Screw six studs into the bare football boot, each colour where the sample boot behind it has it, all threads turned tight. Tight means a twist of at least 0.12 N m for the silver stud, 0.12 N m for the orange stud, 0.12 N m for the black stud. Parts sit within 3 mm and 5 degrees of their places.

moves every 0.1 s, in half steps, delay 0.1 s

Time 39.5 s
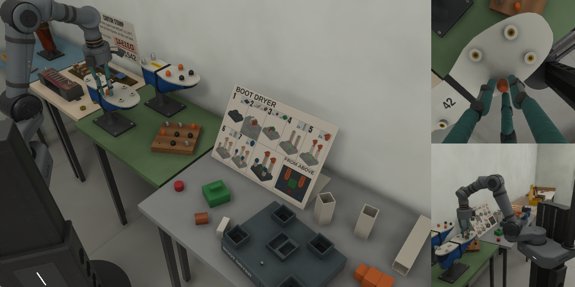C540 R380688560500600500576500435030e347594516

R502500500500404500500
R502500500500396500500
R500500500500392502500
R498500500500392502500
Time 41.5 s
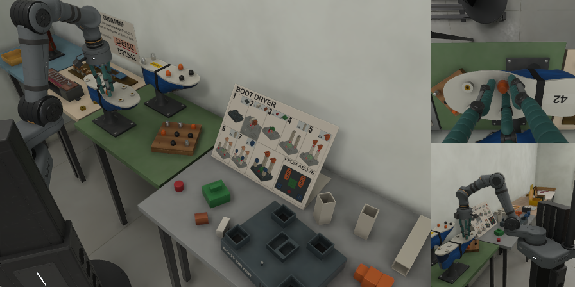C540 R380688560500600500400500490030e359592509

R500500500500392502500
R500500500500390502500
R500500502500392500500
R500500500500392500500
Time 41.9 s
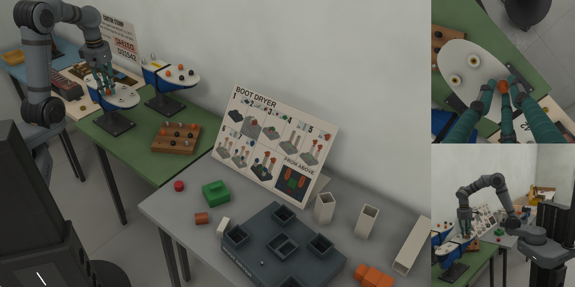C540 R380688560500600500439500420030e362592508

R500500500498390500500
R500500500500390500500
R502500500500392502500
R500500500498398502486
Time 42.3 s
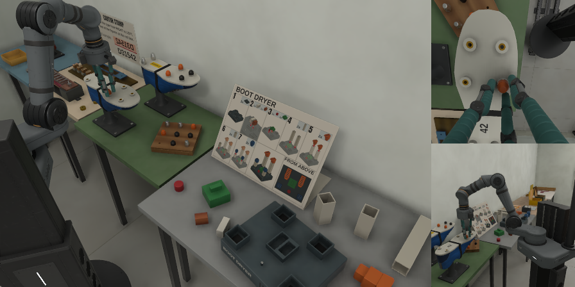C540 R380688560500600500517500401030e364593507

R500500500500434500500
R500500500500472500500
R500500500500492500500
hold
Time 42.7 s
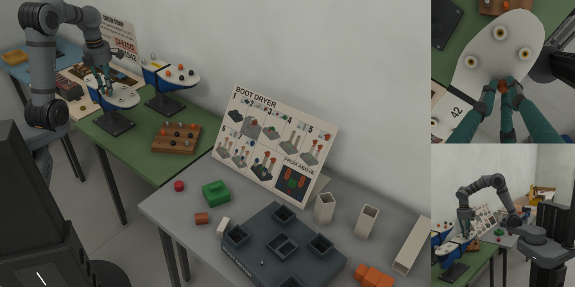C540 R380688560500600500563500422023e365593506

R500500500500500500493
hold
R500500500500506500500
R500500500500536500500
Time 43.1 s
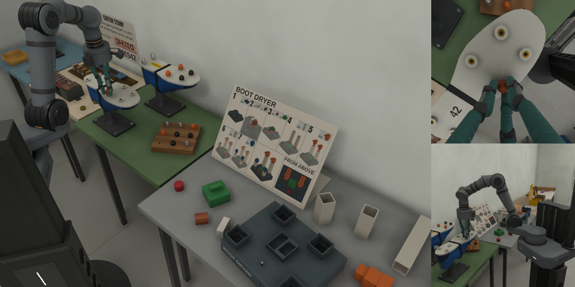C540 R380688560500600500564500423022e365593506

R500500500500568500500
R500500500500590500500
R500500500500602500500
R500500500500606498500e496498501
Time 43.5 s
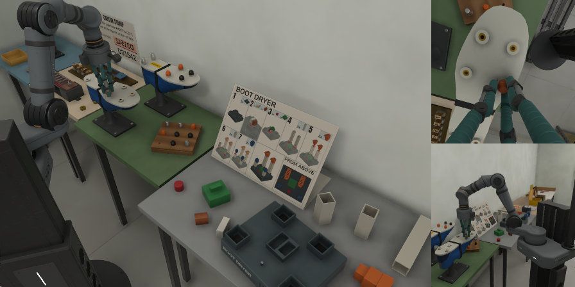C540 R380688560500600500524500403022e364593507

R500500500500604498500
R500500500502606500500
R500500500502606498500
R500500500500606498500
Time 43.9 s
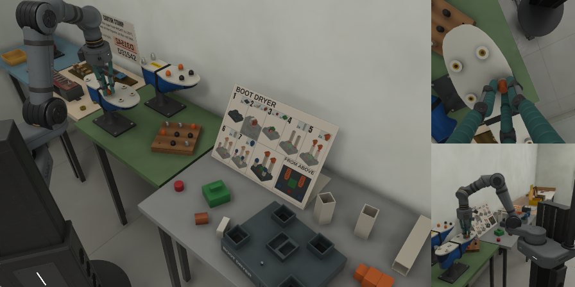C540 R380688560500600500448500415022e363592507

R500500500500604500500
R500500500500606500500
R500500500500606498500
R500500500500604498500
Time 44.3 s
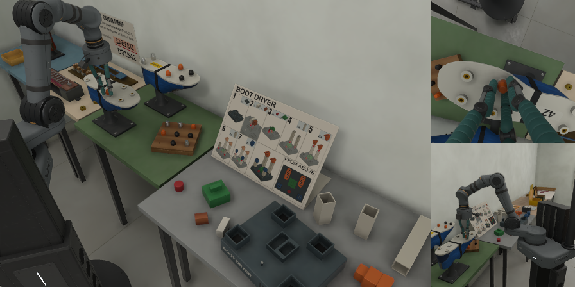C540 R380688560500600500403500478022e361592509

R500500498500606498500
R500500498500606498500
R500500498500606500500
R500500498500606498500
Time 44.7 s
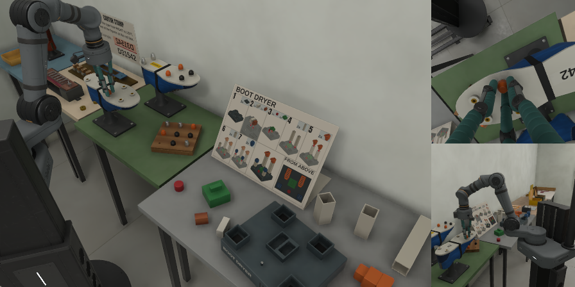C540 R380688560500600500416500554022e358592510

R500500498500604498500
R500500498500604500500
R500500498500606500500
R500500498500606498500
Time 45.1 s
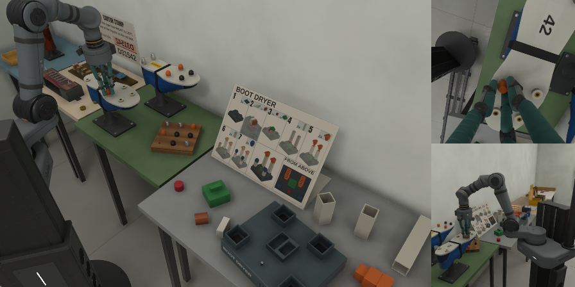C540 R380688560500600500479500598022e355592511

R500500498500606498500
R500500498500606500500
R500500498500606500500
R500500498498604498500
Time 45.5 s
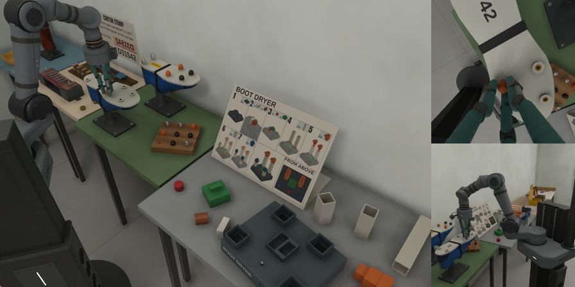C540 R380688560500600501555500583022e352592513

R500500498498606498500
R500500498500606500500
R500500498500606500500
R498500498498604498500
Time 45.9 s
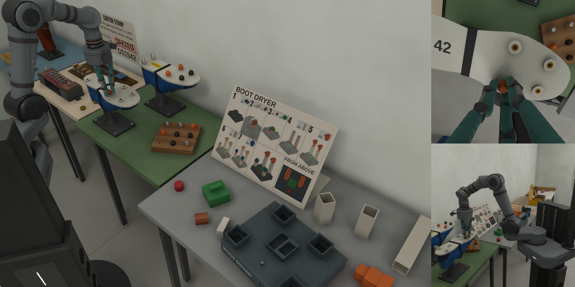C540 R380688560500600501598500519022e349593514

R498500498498602498500
R498500498500586500500
R500500498500564500510
R500500498498536500508
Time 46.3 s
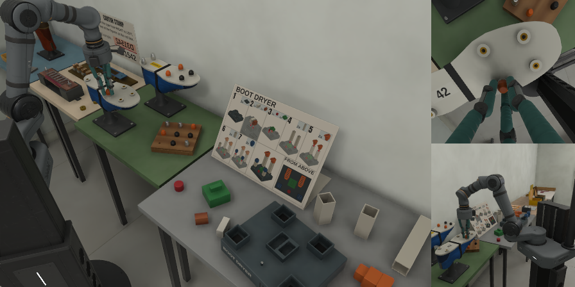C540 R380688560500600501586500448022e347593515

hold
hold
hold
hold
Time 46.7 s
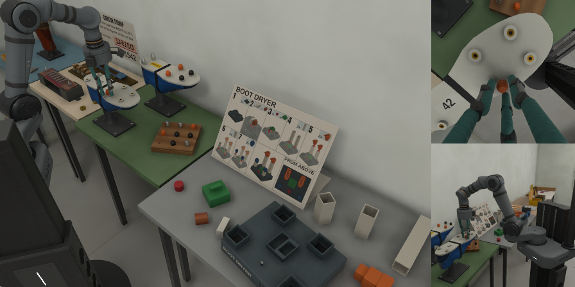C540 R380688560500600500576500435030e347594516

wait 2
R500500500500464500500e509496492
R500500500500426500500
R500500500500404500500
R500500500500396502500
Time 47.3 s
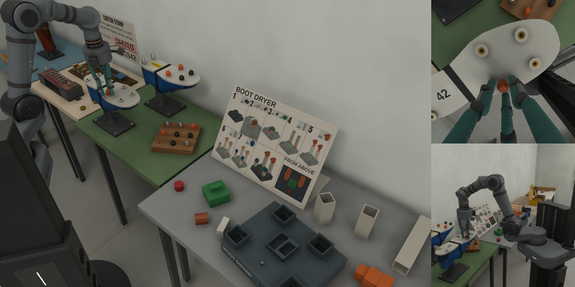C540 R380688560500600500591500458030e348593515

R498500500500392502500
R500500500500390502500
R500500500500390500500
R500500500500392500500
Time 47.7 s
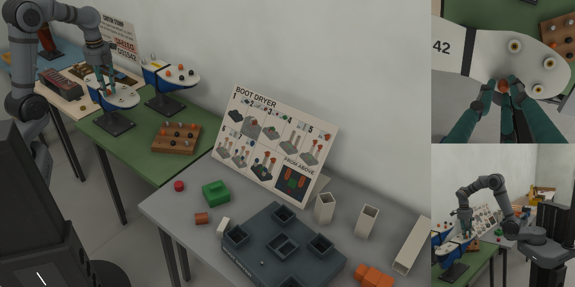C540 R380688560500600500593500536030e350593514

R500500500500392502500
R500500500500392502500
R500500500500390502500
R500500500500390502500
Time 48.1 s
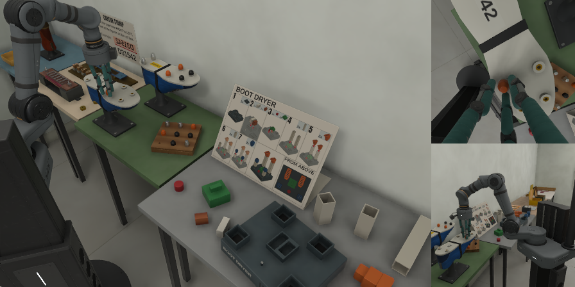C540 R380688560500600500537500593030e353592512

R500500500500392500500
R500500500500392500500
R500500500500392502500
R500500500498392502500
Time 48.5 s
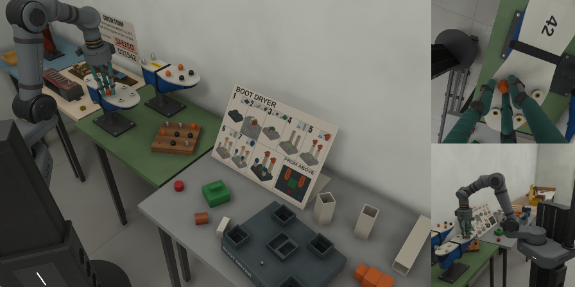C540 R380688560501600500457500590030e355592511

R502500500498390500500
R500500500500390500500
R500500500500392502500
R500500500500392502500e521502492
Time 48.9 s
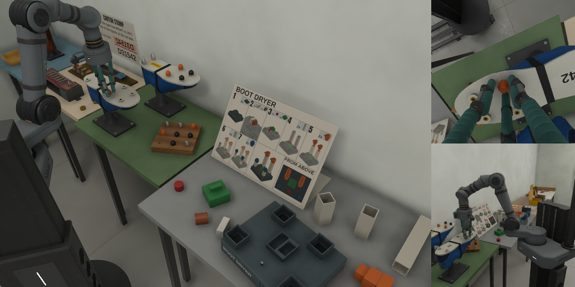C540 R380688560501600500405501531030e358592510

R500500500500392502500
R500500500500390500500
R500500500500390500500
R500500502498392500500
